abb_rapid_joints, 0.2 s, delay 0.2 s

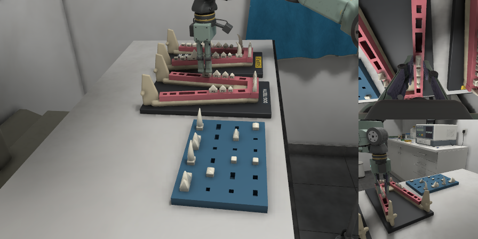R joints 65 98 -81 105 -80 97 -128, 699 -100 95, 0 0 -100, -18 -98 0, 24. Torso joints 618. Camera 599 960 538, 16 -84 -52, -99 -15 -7
MoveAbsJ [65.2,98.1,-80.7,104.9,-79.7,96.7,-128.5], vmax, fine, tool0;
g_MoveTo 23.7;
Set_torso [617.7];

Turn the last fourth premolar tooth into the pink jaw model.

MoveAbsJ [61.3,104.6,-76.3,107.4,-71.9,98.2,-104.7], vmax, fine, tool0;
